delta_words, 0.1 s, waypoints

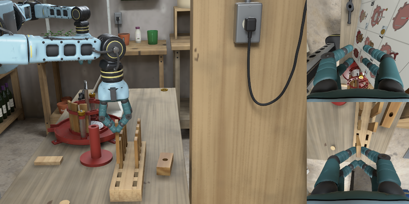R -115 387 917, 1 100 1, 99 -1 10, 4, tips 19 -9 131, 19 12 131, -19 5 130, -19 -5 130. L -336 365 1669, 0 100 0, 99 0 17, 21, tips 18 19 131, 19 -18 131, -19 -19 131, -19 19 131. Base. Camera 596, -1 33 94, 100 3 0

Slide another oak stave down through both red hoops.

R right 3 up 61 away 4 tipnear 1 ccw 13 close 4t500514493i500478489m500483490r500517490 L away 1 tipaway 0 close 1t500500500i500500500m500500500r500501500 B500500500
